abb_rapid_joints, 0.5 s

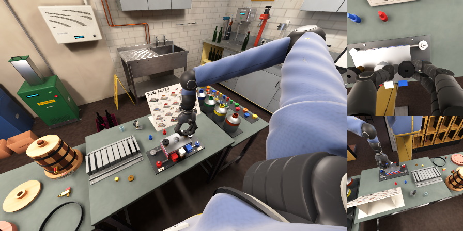R joints 114 62 -127 131 -71 -2 -105, 549 -371 152, 0 0 -100, -17 -99 0, 29, tips 0 -25 176, 15 26 178, -15 26 178. Torso joints 794. Base. Camera 129 -50 776, 64 -36 -67, -49 -87 0
MoveAbsJ [113.9,61.6,-127.5,130.6,-70.7,-2.2,-105.1], vmax, fine, tool0;
g_MoveTo 28.5;
Set_thumb [0.0,-24.9,175.8];
Set_index [15.2,26.3,177.6];
Set_middle [-15.2,26.0,177.8];
Set_torso [793.6];
Set_base [0.0,0.0,0.0];

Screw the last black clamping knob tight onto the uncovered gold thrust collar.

MoveAbsJ [112.8,61.9,-126.1,130.4,-71.5,-2.2,-80.5], vmax, fine, tool0;
g_MoveTo 14.5;
Set_thumb [0.0,-19.1,173.9];
Set_index [15.2,20.4,175.7];
Set_middle [-15.2,20.0,175.8];
Set_base [-0.1,0.1,0.0];
